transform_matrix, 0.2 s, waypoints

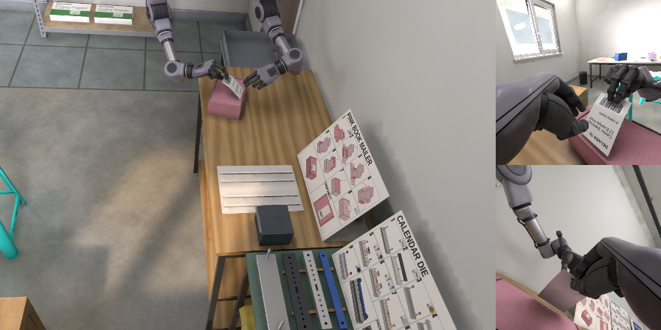R 447 -18 947, 49 75 -44, 22 38 90, 0, tips 15 42 124, 21 54 125, 5 53 125, -12 44 55, -28 40 50. L 515 60 956, -35 -52 -78, -50 81 -31, 14, tips 15 -33 124, 22 -62 126, 5 -62 126, -11 -40 66, -27 -38 60. Base. Camera 1795 -677 2039, -57 37 -73, 40 90 14
right matrix: -0.843 0.215 0.493 0.447 0.537 0.382 0.752 -0.018 -0.026 0.899 -0.437 0.947; gripper: 0.000; thumb: 0.015 0.042 0.124; index: 0.021 0.054 0.125; middle: 0.005 0.053 0.125; ring: -0.012 0.044 0.055; little: -0.028 0.040 0.050
left matrix: -0.791 -0.500 -0.352 0.515 -0.280 0.808 -0.519 0.060 0.544 -0.312 -0.779 0.956; gripper: 0.014; thumb: 0.015 -0.033 0.124; index: 0.022 -0.062 0.126; middle: 0.005 -0.062 0.126; ring: -0.011 -0.040 0.066; little: -0.027 -0.038 0.060
base: 0.000 0.000 0.000

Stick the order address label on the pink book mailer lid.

right matrix: -0.843 0.216 0.492 0.443 0.537 0.384 0.751 -0.025 -0.027 0.898 -0.439 0.933; gripper: 0.001; thumb: 0.016 0.051 0.120; index: 0.020 0.048 0.123; middle: 0.005 0.049 0.123; little: -0.027 0.040 0.051
left matrix: -0.791 -0.500 -0.352 0.515 -0.279 0.808 -0.519 0.059 0.544 -0.312 -0.779 0.953; thumb: 0.015 -0.032 0.124
